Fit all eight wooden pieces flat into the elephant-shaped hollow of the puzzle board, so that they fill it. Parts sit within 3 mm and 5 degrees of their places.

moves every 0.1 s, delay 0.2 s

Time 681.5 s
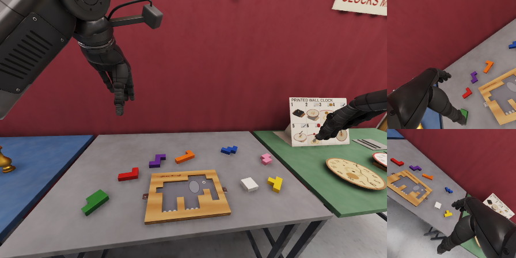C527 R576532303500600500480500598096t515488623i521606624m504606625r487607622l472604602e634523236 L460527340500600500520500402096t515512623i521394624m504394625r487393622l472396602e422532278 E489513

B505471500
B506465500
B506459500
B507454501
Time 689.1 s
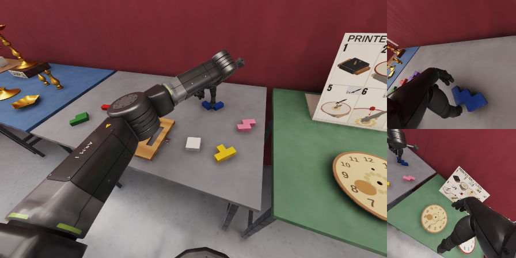C547 R603525264500600500528500596096t515488623i521606624m504606625r487607622l472604602e623516177 L510598388500600500557500418063t515492624i524414626m506414625r490460567l479461560e462556316 E517533

L499498499
L498497499
hold
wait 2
L500508499t500497500i500503500m500503500
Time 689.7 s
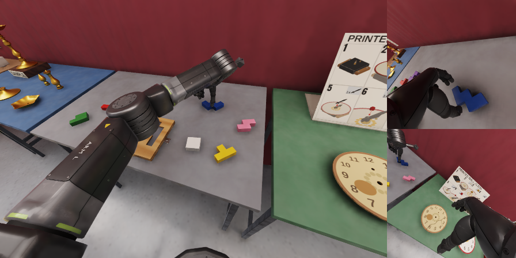C547 R603525264500600500528500596096t515488623i521606624m504606625r487607622l472604602e623516177 L510598388500600500557500418063t515492624i524414626m506414625r490460567l479461560e462555316 E517533

L500517499t500495500i500504500m500505500
L500516499t500495500i500504500
L499507499t500496500i500505500m501505500
Lt500496500i500505500m501505500
Lt500496500i500505500m500505500
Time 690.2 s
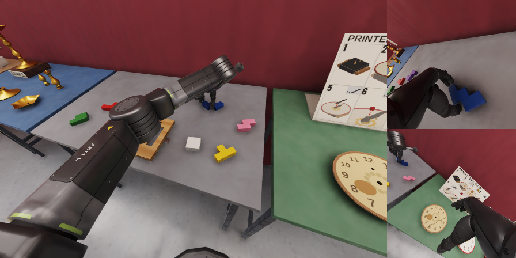C547 R603525264500600500528500596096t515488623i521606624m504606625r487607622l472604602e623516177 L510603387500600500557500418054t515488624i524418626m506419625r490460567l479461560e462558316 E517533

L499499499t500496500i500505500m500505500
Lt500501500i500506500m500501500
Lt500497500i500502500m500501500r500500499
Lt500489499i499503499m500504499r500500497l500500498
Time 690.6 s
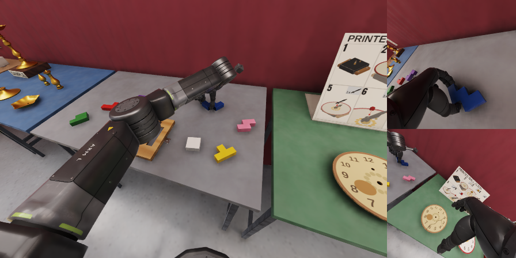C547 R603525264500600500528500596096t515488623i521606624m504606625r487607622l472604602e623516177 L510603387500600500557500418047t515486625i524424626m506424626r490460567l479461560e462558316 E517533

Lt501481497i499506499m500508498
Lt501482497i499507499r500500497l501500497
Lt501482496i499510498m499510497r500500497
Lt501482497r500500497l501499497
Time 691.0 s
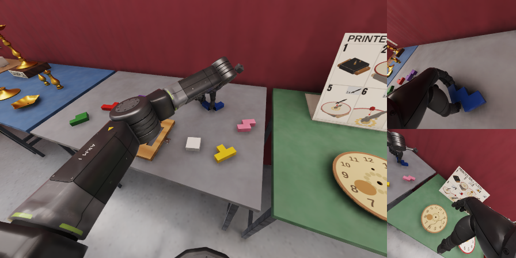C547 R603525264500600500528500596096t515488623i521606624m504606625r487607622l472604602e623516177 L510603387500600500557500418044t515483624i524424626m507424625r490460563l479461557e462558316 E517533

Lr500500497
L498493499r500500497l500500498
L498482499500502500500r500500497l500500498
L494471498500509500500
L488467495500521499500
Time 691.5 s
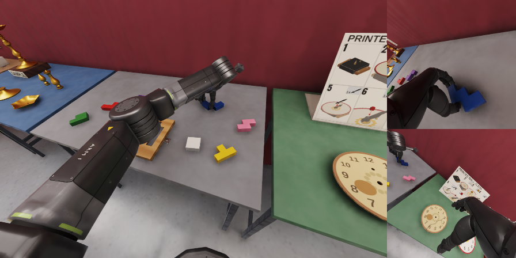C547 R603525264500600500528500596096t515488623i521606624m504606625r487607622l472604602e623516177 L510601387500600500556500417044t515484624i523425625m506425625r491460559l479460553e462557316 E517533

L477472492500529499500m500509498r499499499l500499499e443492505
L468479490500533500500e434495501
L463488488499534500500
L462494486499534500500r500499499l500499499
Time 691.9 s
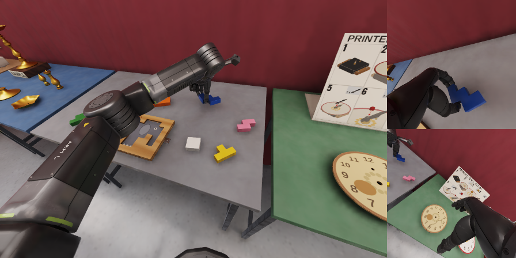C547 R603525264500600500528500596096t515488623i521606624m504606625r487607622l472604602e623516177 L502590385500600501524501403044t515484624i523425625m506425625r490459557l479459552e442554317 E517533

L461497486500533500500
L461498486500533499500
L461499486499533499500r500498499
L461499487499533499500
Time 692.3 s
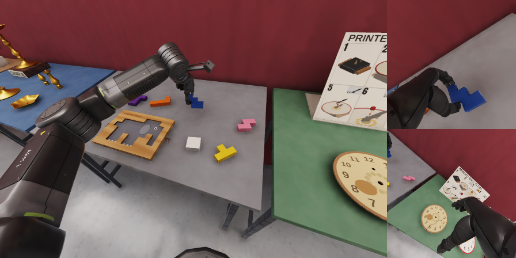C547 R604525264499600500528500596096t515488623i521606624m504606625r487607622l472604602e624516177 L488588379499600500478500402044t515484624i523425625m506425625r490459557l478458551e417556312 E517533

L462499487500532500500e462501479
L464499488500531499500e468500480
R499499499 L465499487500531499500
L465500488499530500500
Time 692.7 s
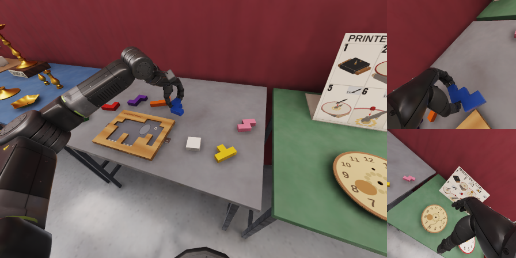C547 R604525264500600500528500596096t515488623i521606624m504606625r487607622l472604602e624516177 L473588374500600500438500422044t515484624i523425625m506425625r490457556l478458551e402557303 E517533

L465499488500530500500
L464499488500531500500
L463499487500532500500
L463500486499533500500
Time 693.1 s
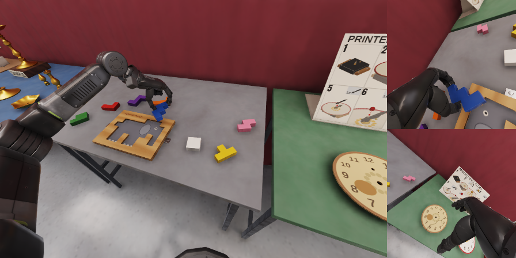C547 R604525264500600500528500596096t515488623i521606624m504606625r487607622l472604602e624516177 L459589370500600500411500454044t515484624i523425625m506425625r490457556l478458551e395559298 E517533

L462500486499534500500
L462502486500534500500
L465506487500532501500
L468511488500531501500e507498506
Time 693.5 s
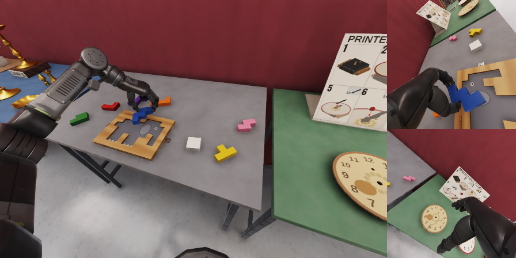C547 R604525264500600500528500596096t515488623i521606624m504606625r487607622l472604602e624516177 L444589364501600500400501498044t515484624i523425625m506425625r490457556l478458551e394559297 E517533

L477514491499525501500
L487514495499516501500
L495513498499508501500
L499510499500503501500
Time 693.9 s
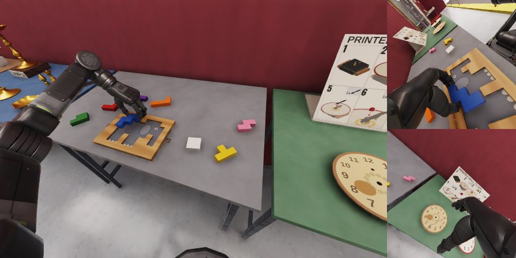C547 R604525264500600500528500596096t515488623i521606624m504606625r487607622l472604602e624516178 L434595361501600500405501532044t515484624i523425625m506425625r490457556l478458551e397559299 E517533

L500507499
L500504499
hold
hold
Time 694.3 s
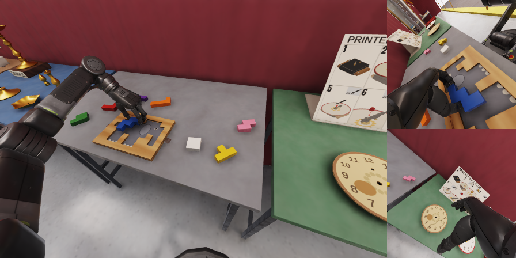C547 R604525264500600500528500596096t515488623i521606624m504606625r487607622l472604602e624516178 L434598361500600500406500534044t515484624i523425625m506425625r490457556l478458551e397561299 E517533

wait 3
L501498499
hold
L501499499
hold
hold
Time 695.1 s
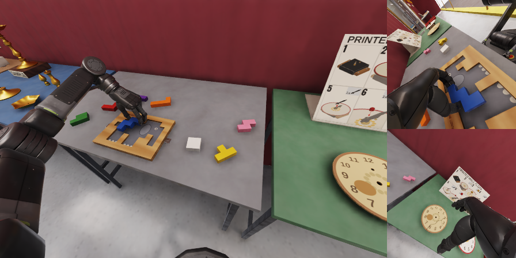C547 R604525264500600500528500596096t515488623i521606624m504606625r487607622l472604602e624516178 L434598361500600500406500534044t515484624i523425625m506425625r490457556l478458551e397561300 E517533

hold
L500499499
L501501499499500501500
L501503499
L501504500499501501500
L500504500
L500504499
